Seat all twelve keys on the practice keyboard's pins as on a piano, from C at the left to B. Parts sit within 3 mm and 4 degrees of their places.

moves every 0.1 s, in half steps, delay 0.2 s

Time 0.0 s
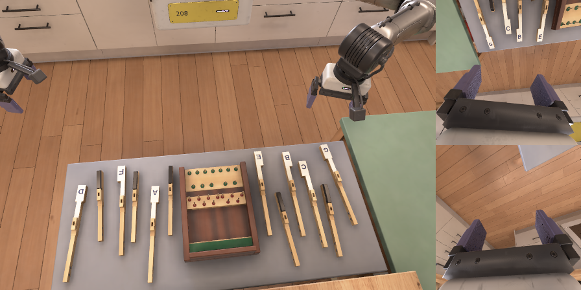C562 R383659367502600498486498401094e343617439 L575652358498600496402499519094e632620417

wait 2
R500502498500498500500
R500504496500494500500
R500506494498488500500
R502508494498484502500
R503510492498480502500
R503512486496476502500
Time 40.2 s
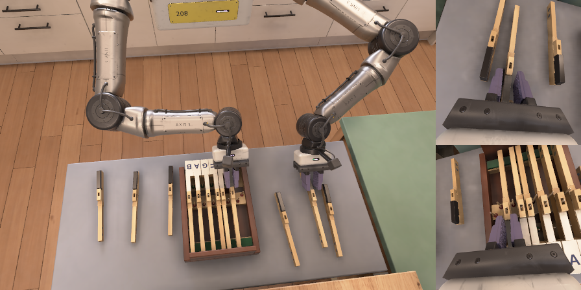C562 R517702324508569428401500489012e432676366 L577711326508568427401500488023e628650413

hold
hold
hold
hold
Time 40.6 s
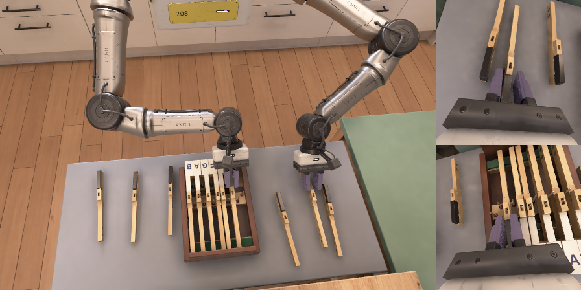C562 R517702324508568428401500489016e432676366 L577711326508568427401500488020e628650413

R500500500500500500507
R500486500 L500484502
R500462504 L500462504
R489454507 L494444506e508468503
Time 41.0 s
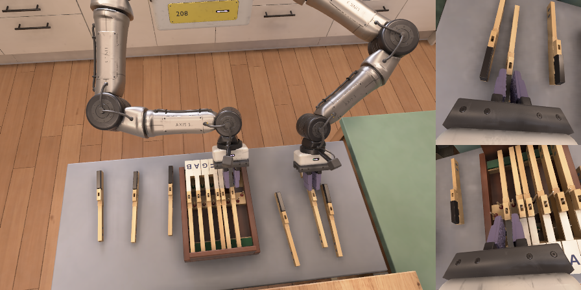C562 R517702324508569428401500489016e432676366 L577711326508568427401500488012e628650413

R473464508 L484438505e504464496
R445482512 L458450505
R418494518500502500500 L427468504
R400500520500504500500 L407480503
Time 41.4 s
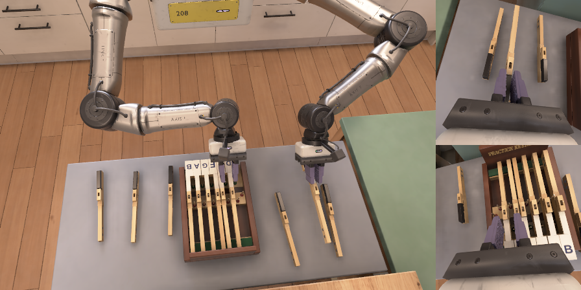C562 R513694325508568428401500489023e430672364 L575699327509568427401500488012e630644413

R396504520500504500500 L402486502
R398504520500504500500 L402486500
R398504522500504500500 L402484500
R410510517500504500500 L402486500
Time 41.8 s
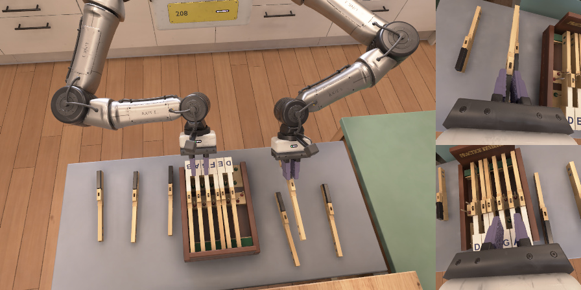C562 R492694330506568427400500491023e411672368 L555695328509568427401500488012e622645403

R427520510 L400488498
R454524504 L410492491
R478522500 L427496484
R494516498 L453502486
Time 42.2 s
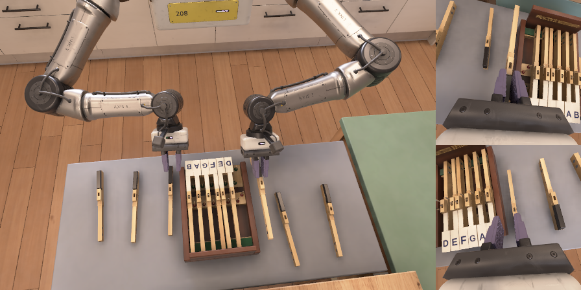C562 R474697333505568427400500494023e392671375 L534692327508568427401500488012e608646390

R500510498 L477508492
R500506500 L492512495
L496510498
hold
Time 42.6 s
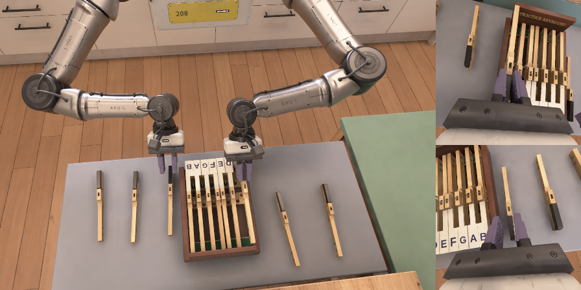C562 R472700333505568427400500493023e389672377 L525693325509568427401500488012e598648383

L500502500
hold
hold
L500500500
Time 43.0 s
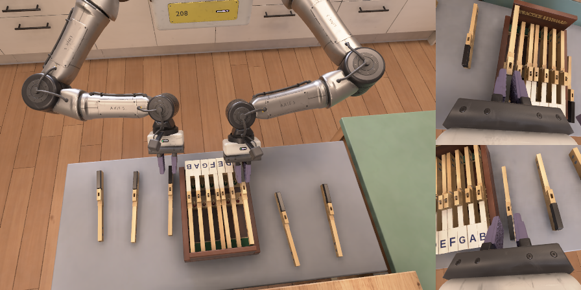C562 R472700333505568427400500494023e389672378 L524694324508568427401500488012e597649383

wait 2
R500502498 L500502500
R500508498 L500504502
R500510498 L500506502e498494498
R500510498 L500508500e496498498
R500510498 L500510498
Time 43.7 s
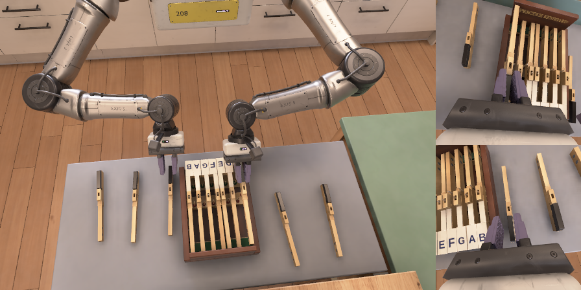C562 R472701332505568427400500493023e389672378 L524695325508568427401500488012e597649383

R500510498 L500512500
R500510498 L500512500
R500510498 L500512500
R500510496 L500512500
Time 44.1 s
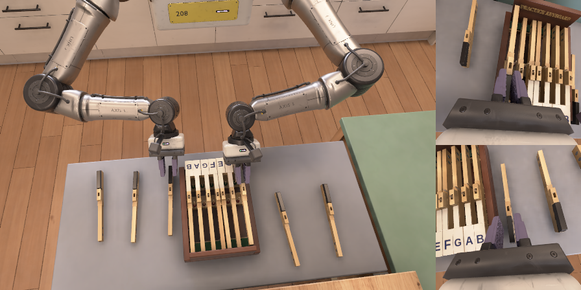C562 R472703332505568427400500494023e389673378 L524697325508568427401500489012e597649383

R500510496 L500510500
R500510498 L500510500
R500508498 L500512500
R500508498 L500512500
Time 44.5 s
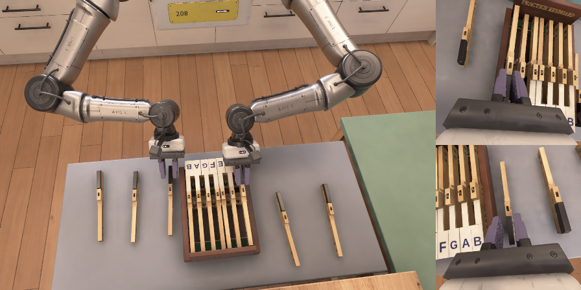C562 R472705331505568427400500494023e389674378 L524699324508568427401500488012e596651383

R500510498 L500510500
R500510498 L500510500
R500508498 L500508500
hold
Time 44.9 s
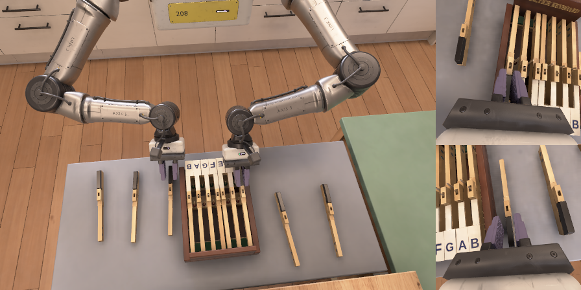C562 R472707331505568427400500494023e390675379 L524702325508568427401500488012e596652383

hold
R500500500500500500477 L500500500500500500510
L500500500500500500504
hold
hold
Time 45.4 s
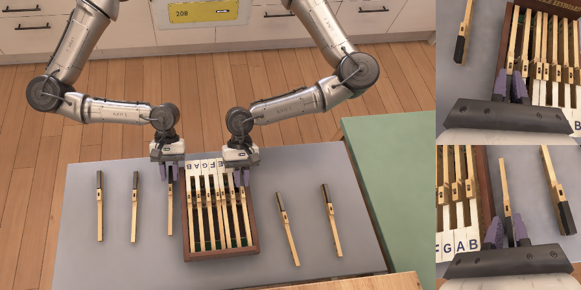C562 R472708330505568427400500494023e390675379 L524703325508568427401500488012e596653384

hold
hold
hold
R500484500 L500486502
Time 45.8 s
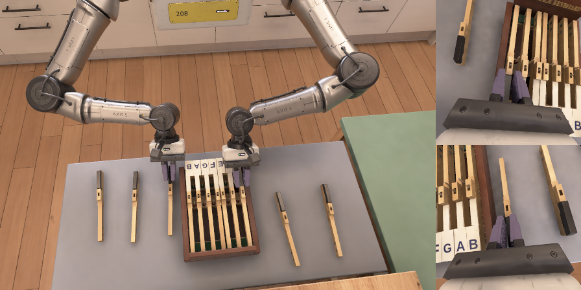C562 R472708331505568427400500494010e390675379 L524703325508568427401500488016e596653384

R500460500 L500464504500500500507
R502438496 L508454501
R503426492 L523462494500498500500
R510434475500496500500 L546478482500496500500
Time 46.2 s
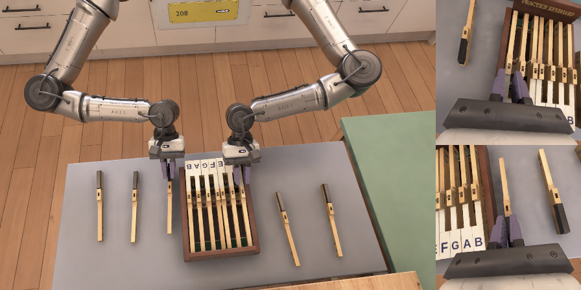C562 R472703331505568427400500493010e389674378 L524698325508568427401500489016e597651383

R518452449500494500500 L569494469500496500500
R536470445500494500500 L587502461500494500500
R557484460 L594502457498494500500
R578492480498496500500 L583510462498494500500
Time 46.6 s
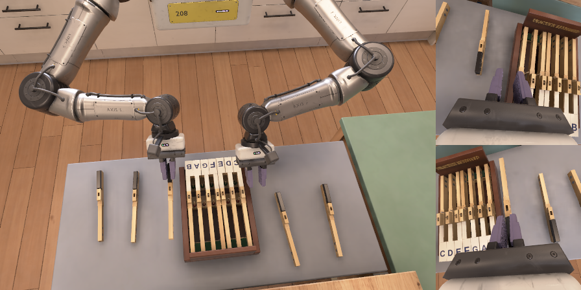C562 R475690323507569428400500491010e391667373 L536694320510568427401500486023e603647386

R593498495 L566522473
R592500503 L541526483500498500500
R582500504 L519522491
R558502503 L506516496
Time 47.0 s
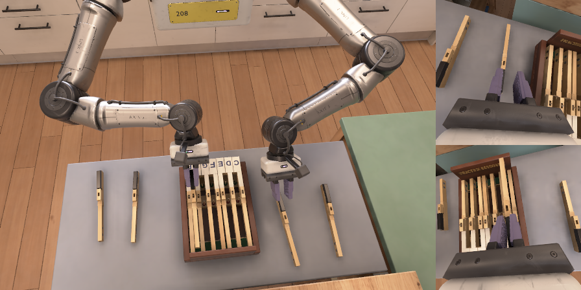C562 R493689320509568428401500489010e406667367 L552697313513567427402500482023e611647392

R530508500 L502510500
R510512499 L500504500
R504510500500500500500
hold
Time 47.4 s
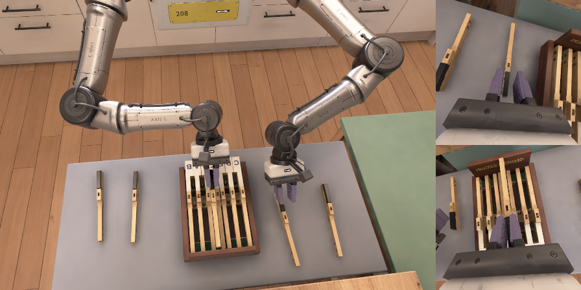C562 R503690320508568427401500489010e419668364 L554700312513567427402500482023e612649393

R500502498
hold
R498502500
hold
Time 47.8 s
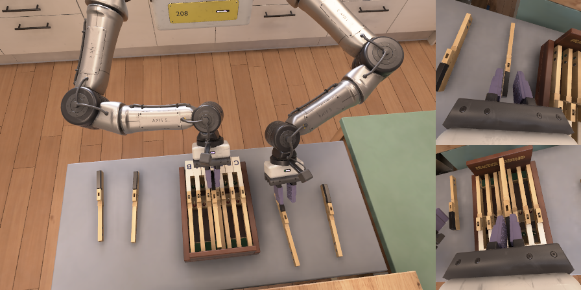C562 R504691320508568427401500489010e419669364 L554700312513567427402500482023e612649393

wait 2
R500500500 L500502500
R500502500 L500508500
R500506500 L498510498500498500500
R500510500 L498510498
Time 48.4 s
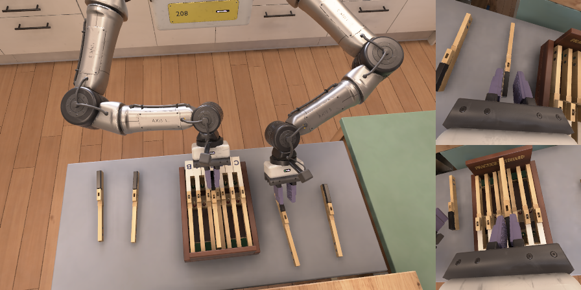C562 R504691320508568427401500489010e419669364 L554700312513567427402500482023e611649393

R500512500 L500510498
R500512500 L500510498
R500510500 L500510498
R500510500 L500510498
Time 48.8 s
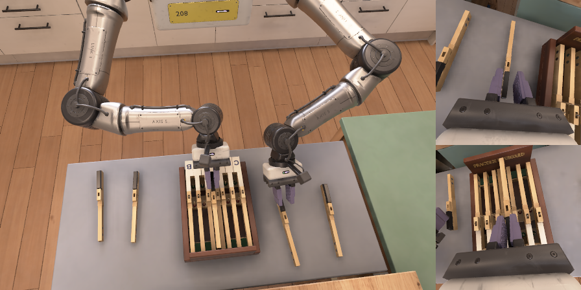C562 R504693320508568428401500489010e419670364 L554702312514567427402500481023e611650393

R500512500 L500510498
R500512500 L500510498
R500510500 L500510498
R500510500 L500508498
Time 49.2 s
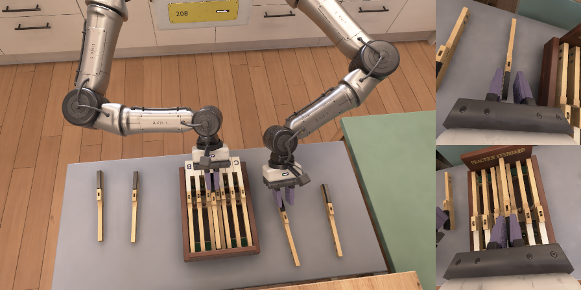C562 R504696320508568427401500489010e419671365 L554705311514567427402500481023e610651393

R500510500 L500508498
R500512500 L500510498
R500512500 L500510498
R500508500 L500508500
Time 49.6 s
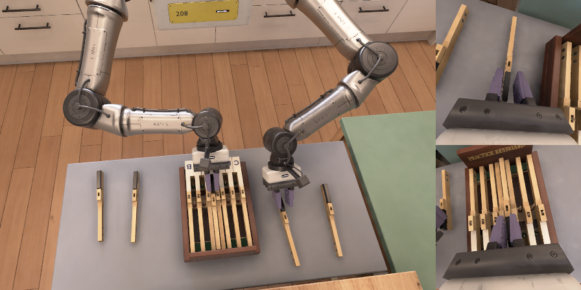C562 R504698320508568428401500489010e419672365 L554707311514567427402500481023e610652393

hold
hold
R500500500500500500510 L500498500500500500477
R500500500500500500505
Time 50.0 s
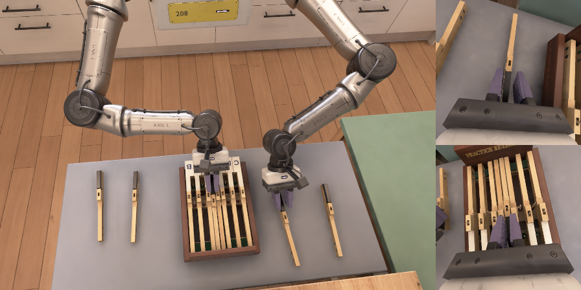C562 R504700320508568427401500489010e419673366 L554708311514567427402500481023e609653393

hold
hold
hold
hold
R500500500500500500508
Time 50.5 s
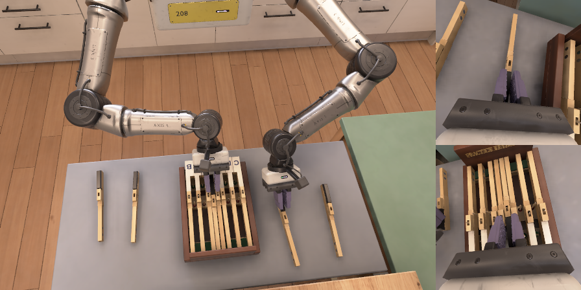C562 R504700320508568427401500489015e419673366 L554708311514567427402500481010e609653393

R498488502 L500484500
R498468506 L500460502e508470499
R481464507 L498438506
R459476507 L493426509
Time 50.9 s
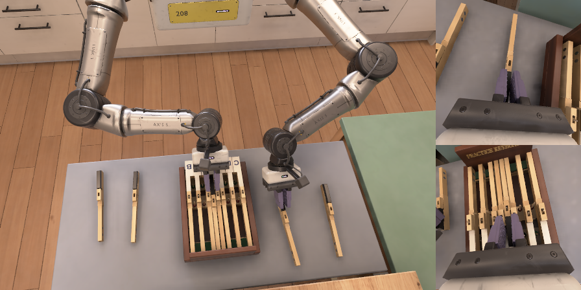C562 R503698320508568428401500489015e419673366 L554706311514567427402500481010e609652393

R433492509500502500500 L474436524500502500500
R413500511 L449460542500506500500
R401502512 L426478550500508500500
R399502512 L416486554500510500500
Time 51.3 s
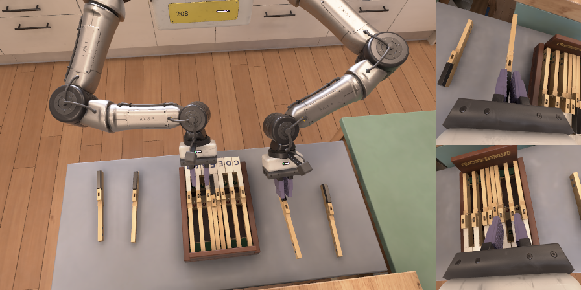C562 R493694322508568427401500489023e411670366 L550692315513567427402500482010e612644392

R399502512500502500500 L409490537500508500500
R401504514 L403496510
R400504516500502502500 L402498492
R400504516500502502500 L411500485
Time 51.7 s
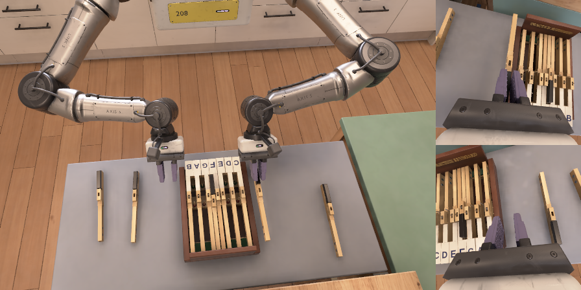C562 R471694325508568427400500490023e390667374 L532689324509567426401500488010e605644388

R415510515502502500500 L437504487
R435520509 L466510493
R462524503 L490510497
R482520499 L500508496
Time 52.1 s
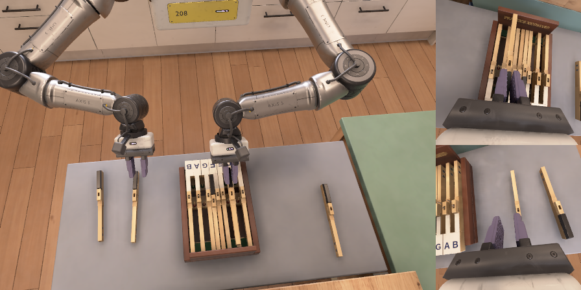C562 R451696328506569427400500491023e372663386 L515690322509567427401500488010e589646379

R494514498 L500504498
R496510498 L498502500
L498502500
hold
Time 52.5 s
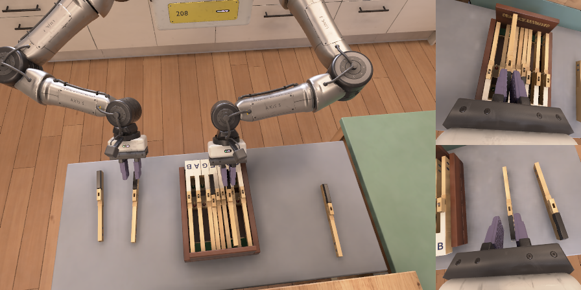C562 R447700328506569427400500491023e368662390 L514691321509567427401500488010e588648378

hold
hold
R500502498 L500500500
R500508498 L500502500
R500510498 L500506500
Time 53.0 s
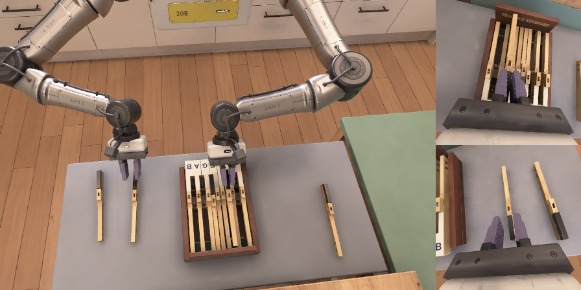C562 R447700328506569428400500492023e368662391 L514691321509567427401500488010e587648378

R500510498 L500510500
R500510498 L500512500
R500510498 L500512500
R500508498 L500510500
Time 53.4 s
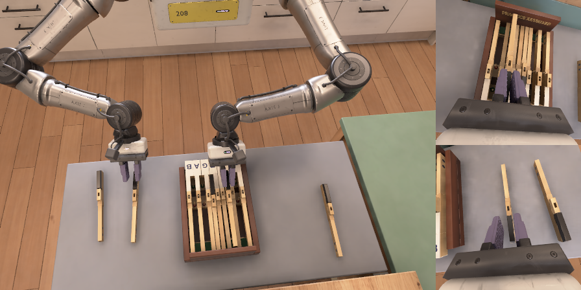C562 R447702327506569428400500492023e368663391 L514693321509567426401500488010e587648378

R500508498 L500510500
R500510496 L500512500
R500510496 L500512500
R500510498 L500510500
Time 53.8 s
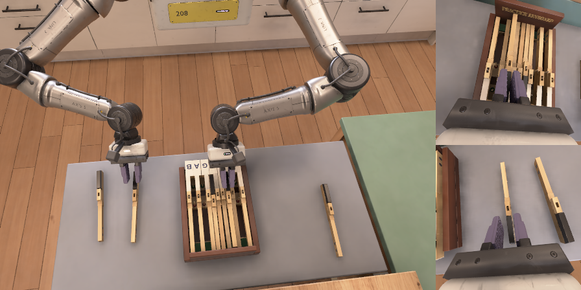C562 R447704327506569428400500492023e369664391 L514695321509567427401500488010e587650378

R500510498 L500510500
R500510498 L500510500
R500508498 L500510500
R500508498 L500512500500502500500
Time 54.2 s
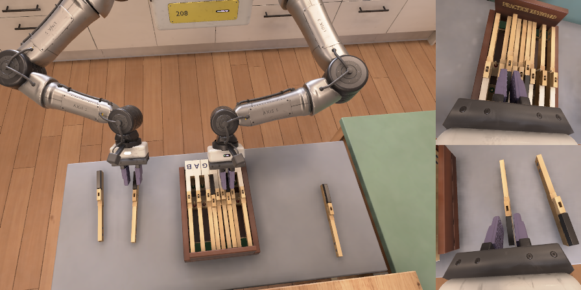C562 R447706326506569428400500492023e369665391 L514698321509567426401500488010e587651379

R500508498 L500510500
hold
hold
hold
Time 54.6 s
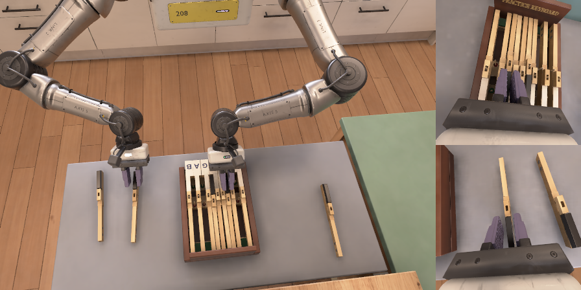C562 R447708326506569428400500492023e369666391 L514700321508567426401500489010e587652379

R500500500498502500477 L500502500500500500510
L500502500500500500505
R500500500500500500500
hold
L500500500
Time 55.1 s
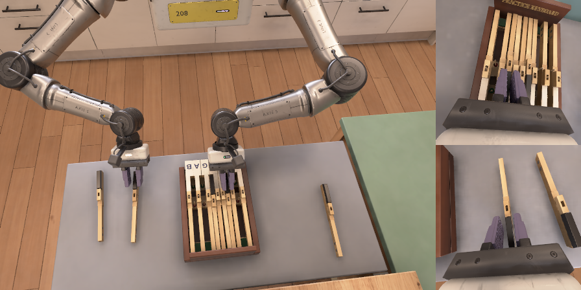C562 R447708326506568427400500492023e370666391 L514700321508567426401500489011e587653379

hold
hold
hold
R500488500 L502490502500500500508
R500462500 L502470504
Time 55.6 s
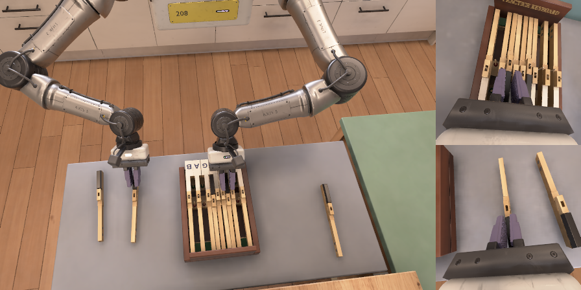C562 R447708326506568427400500492010e370666391 L514700321508567426401500489015e587653379

R508442499 L514462503
R523436494 L540474499
R549444488500498500500 L571490496
R580462482 L593498495500502500500
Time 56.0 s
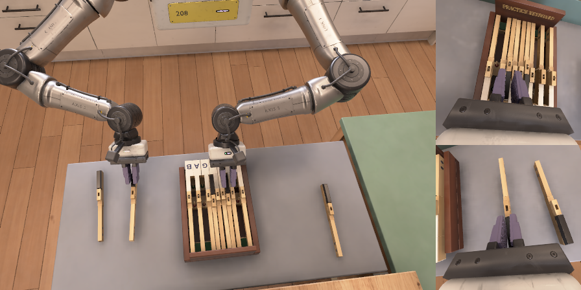C562 R447701326506568427400500492010e369663390 L515695322508567426401500489017e589650379

R600474478500496500500 L605502494e581480544
R606478474 L609502495500502500500
R604480478500498500500 L607502494
R605486488 L606504498500502500500
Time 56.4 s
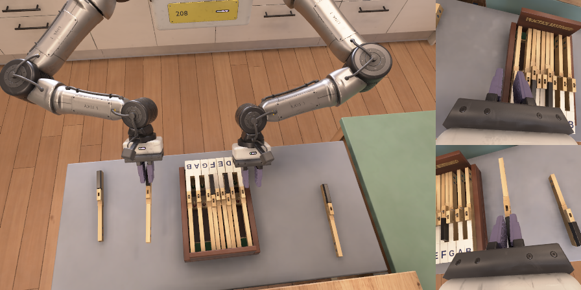C562 R463692322507569428400500490010e381664379 L533694321507567426401500490023e604646387

R603492496 L606504500
R596498500 L606502500502502500500
R576502500 L606502498
R544508499 L605502496500502500500
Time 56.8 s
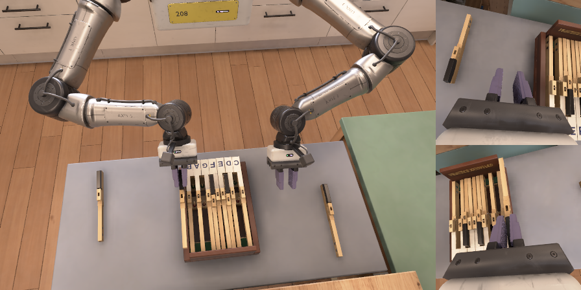C562 R485689319507569428401500489010e402666368 L557695320506567426400500491023e619644400

R518510499 L598506498
R504510500 L582514498500502500500
R502506500 L560520497
R500504498 L534520497
